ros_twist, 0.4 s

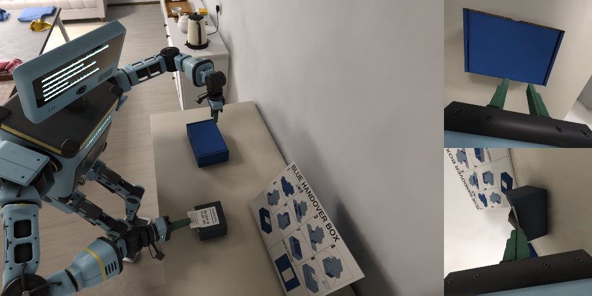R 543 -167 83, 77 61 -21, -19 -10 -98, 0. L 531 345 172, -2 -2 -100, -47 88 -1, 36. Base. Camera 736 -560 997, -12 65 -75, 98 20 3

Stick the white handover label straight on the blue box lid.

right_twist: {linear: {x: -0.008, y: -0.004, z: 0.052}, angular: {x: 0.00, y: 0.00, z: 0.00}}
right_gripper: {position: 0.000}
left_twist: {linear: {x: 0.000, y: 0.000, z: 0.000}, angular: {x: 0.00, y: 0.00, z: 0.00}}
left_gripper: {position: 0.036}
cmd_vel: {linear: {x: 0.000, y: 0.000}, angular: {z: 0.000}}
